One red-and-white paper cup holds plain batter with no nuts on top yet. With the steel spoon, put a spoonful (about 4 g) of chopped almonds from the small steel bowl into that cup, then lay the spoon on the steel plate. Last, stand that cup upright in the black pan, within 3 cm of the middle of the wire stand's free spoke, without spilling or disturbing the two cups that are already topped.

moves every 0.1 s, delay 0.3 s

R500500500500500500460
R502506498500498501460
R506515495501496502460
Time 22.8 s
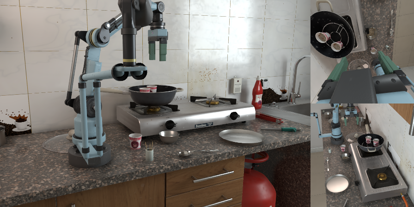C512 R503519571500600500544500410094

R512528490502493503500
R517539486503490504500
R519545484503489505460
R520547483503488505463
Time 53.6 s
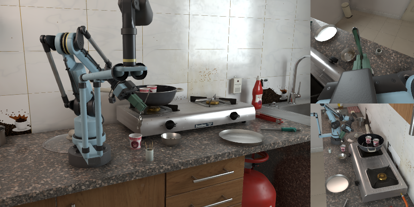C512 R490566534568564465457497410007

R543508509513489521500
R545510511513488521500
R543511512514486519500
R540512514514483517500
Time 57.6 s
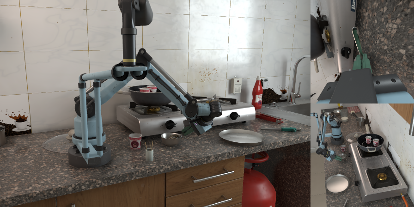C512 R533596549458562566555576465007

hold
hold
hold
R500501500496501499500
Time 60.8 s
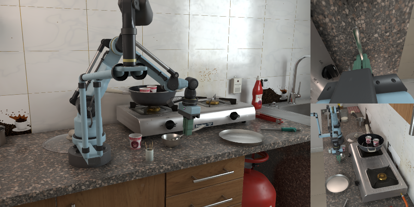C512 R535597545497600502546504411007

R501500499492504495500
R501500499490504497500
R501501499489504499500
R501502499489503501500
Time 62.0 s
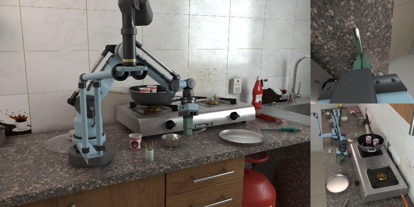C512 R536598545497594466536470412007

R499497503503499510500
R499494502504499509500
R499491502505499508500
R499489501505499507500
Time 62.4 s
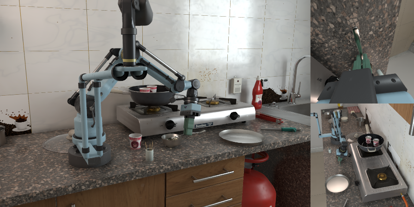C512 R536598546484593467541476412007

R499489501505500506500
R499492501
hold
hold
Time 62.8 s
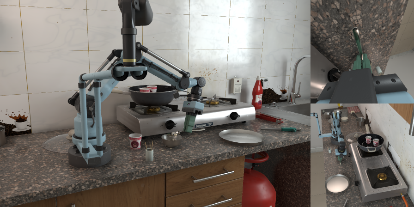C512 R535595547476593473544485411007

hold
hold
hold
hold
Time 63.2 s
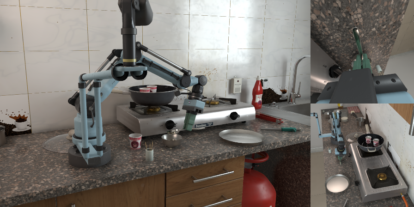C512 R535593547474593475544488411007

R496496499500501500500
R492491497501503500500
R487486495501507500500
R483484493501510501500
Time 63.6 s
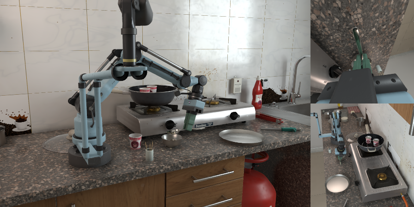C512 R535593547474593474544488411007

R475485490501513501500
R469488487501516501500
R464493486501518501500
R462498486501519501500
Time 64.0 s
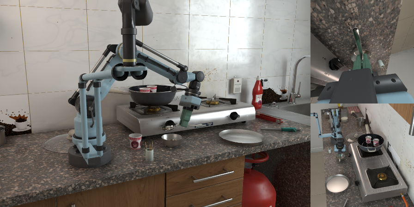C512 R529588545471593479534489407007

R463503486501519500500
R465506487501518500500
R470508488501516500500
R476508491501513501500
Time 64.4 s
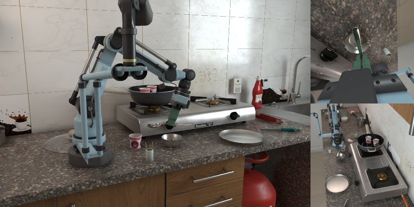C512 R514585539467594488509491401007

R482507493501510501500
R487506495501507500500
R493504497
hold
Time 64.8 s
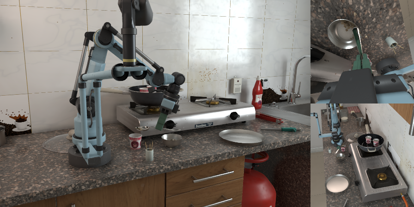C512 R503589534465594497488493401007

R500500500500500501500
hold
hold
R501498500499500496500
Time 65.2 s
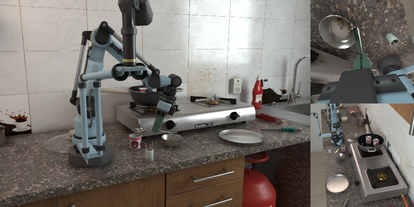C512 R500590533465594499483493402007

R501497500498500491500
R500497500498500489500
R500496500498500488500
R499494500498500486500
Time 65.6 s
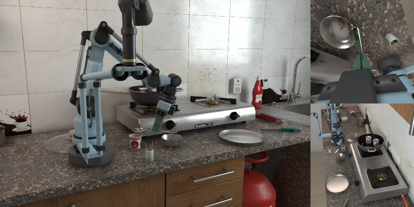C512 R500590533468595499483493402007

R498491500497500483500
R497490500497500481500
R496490501497500480500
R495490501497500481500
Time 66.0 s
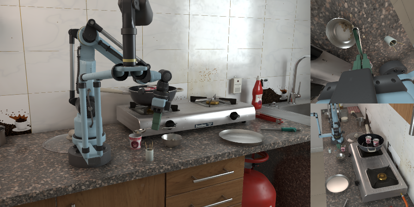C512 R500588533486599496482493402007

R494489501496500481500
R494490500496502482500
R493491499496504482500
R493492498496505483500
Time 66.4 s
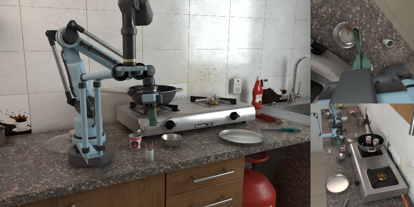C512 R498583534514599491480494402007

R492492498496505484500
R491492499496505484500
R491492499496505484500
R490492500496505484500
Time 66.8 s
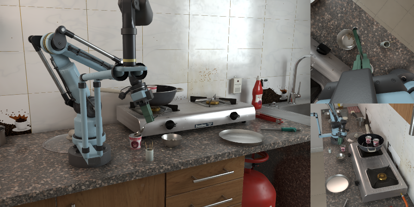C512 R496580533537591484473494404007

R490492500495505483500
R489493500494505483500
R488493501494506482500
R487494502494506482500
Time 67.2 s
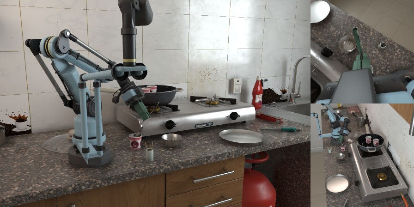C512 R492576533556579476466496406007

R487495503493506482500
R488497503493505485500
R490499502495504489500
R494500501497502494500
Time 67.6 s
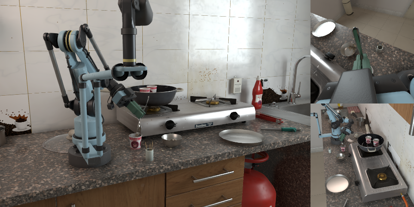C512 R487574534572560465458498409007

hold
hold
hold
R503490500501501502500
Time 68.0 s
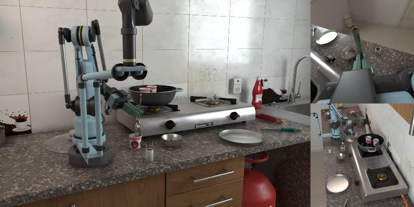C512 R483573534578547458453499412007

R508480500502504504500
R518476498504510509500
R529478497507515513500
R539486497510519515500
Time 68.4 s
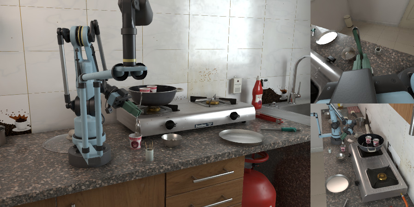C512 R484570535576549458452498412007

R547495498511521514500
R552503498512522513500
R555507497513523513500
R556510497515524512500
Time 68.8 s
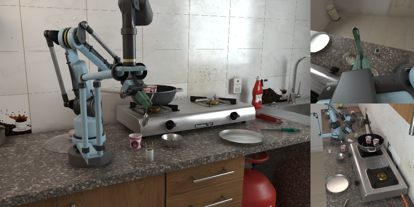C512 R497563533555566449434497425007

R554511498516524510500
R553513498517525508500
R552514498518526507500
R550515500519528506500
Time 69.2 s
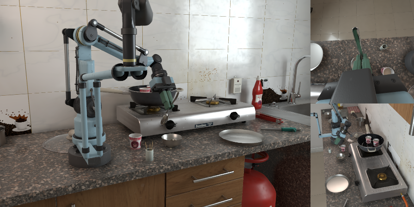C512 R521567532521585452412495453007

R548515501521531504500
R544515504521533502500
R541515507521534499500
R538514512520535497500
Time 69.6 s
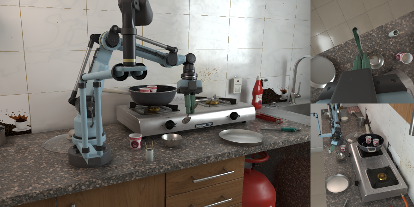C512 R539571532499595469402494484007

R535513516519536495500
R535513521518536492500
R536514525517535490500
R539516529514534490500
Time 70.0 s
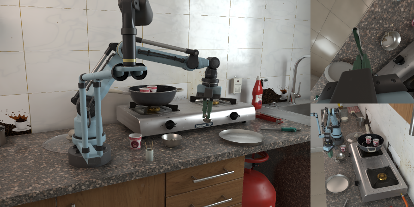C512 R555577535493600500405493530007

R542518532511531490500
R544522533507526492500
R543525530504519495500
R539529525502513497500
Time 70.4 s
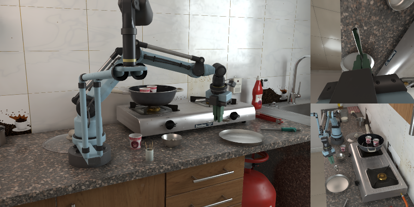C512 R572583547514597522433493574007

R531531520500508498500
R522530513500504499500
R515527509500502499500
R509523506
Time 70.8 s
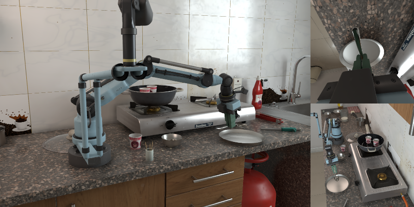C512 R587593556522595522449492585007

R505517504500500500518
R502510501500500500500
hold
R500501500
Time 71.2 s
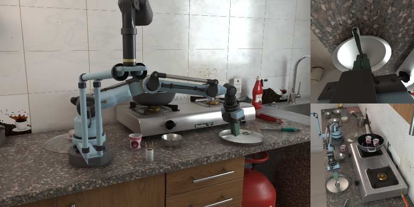C512 R592603560524595521451493587007

hold
hold
hold
hold
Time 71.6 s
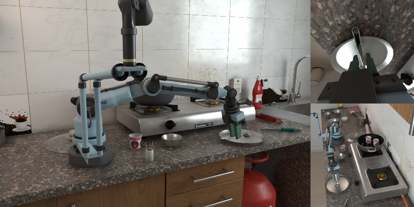C512 R592605560524595521451493587025

R493490498500498500500
R485479497499495500540
R470472494498489501540
R458471493498482502540
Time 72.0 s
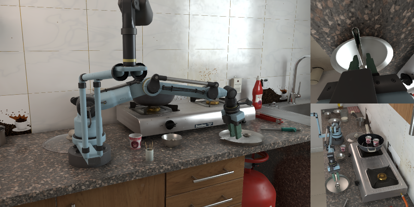C512 R592604560524595521451493587025

R450475491498476503540
R447481490497473503534
R447486490496471502500
R447489490496470502500
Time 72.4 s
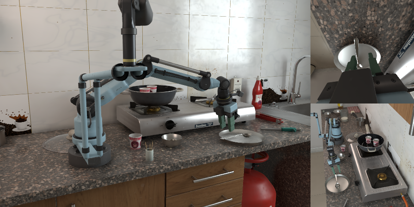C512 R579593557518596523436494577045

R449491490496471502500
R449493490496470502500
R450495490496470501500
R450496489495470501500
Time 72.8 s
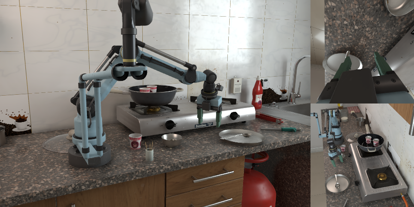C512 R558588553507597523411496546071

R450497489495470500500
R451497489496469500500
R452498489496470499500
R452499489496470499500
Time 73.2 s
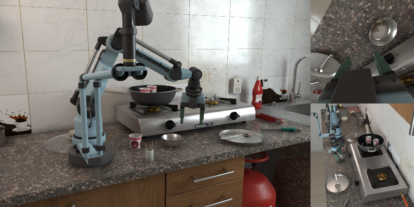C512 R537586549498598518400497506071

R452500489496470498500
R452500489496470498500
R453501489497470497500
R453502490497470497500
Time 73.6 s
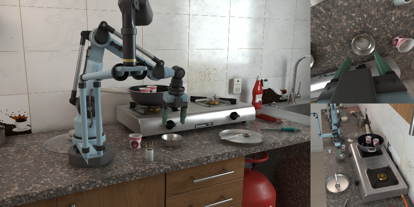C512 R517585544494599510407498464071

R453504489497470497500
R455506490498471497500
R460509491499475498500
R466512493499479498500
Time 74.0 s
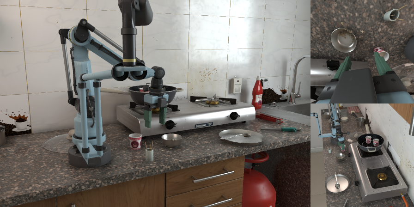C512 R498586540496600503430499429071

R477514495499486499500
R487514497500491499500
R494509499500496500500
R498504500
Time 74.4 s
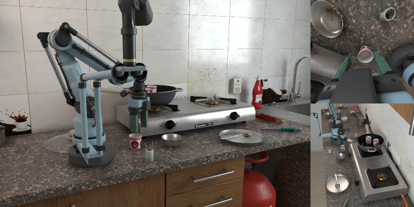C512 R482590536500600500458500409071

hold
hold
hold
R499506500
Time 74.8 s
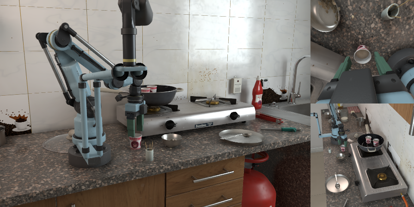C512 R480593536500600500463500407071

R499513500
R499519500
R500521500
R500520500
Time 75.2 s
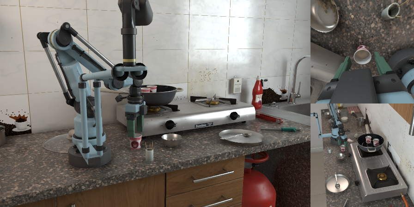C512 R480595536500600500462500407071

R500517500500500500497
R500513500500500500496
R500509500
hold
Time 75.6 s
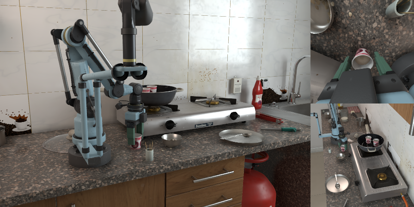C512 R480603536500600500462500407071

R500502500500500500497
R500500500
R500500500500500500497
hold
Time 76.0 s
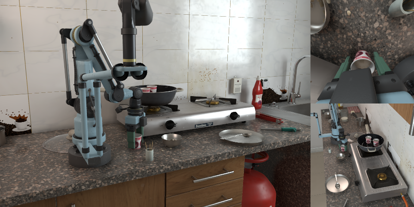C512 R480606536500600500462500407064

R500500500500500500497
hold
R500500500500500500497
hold
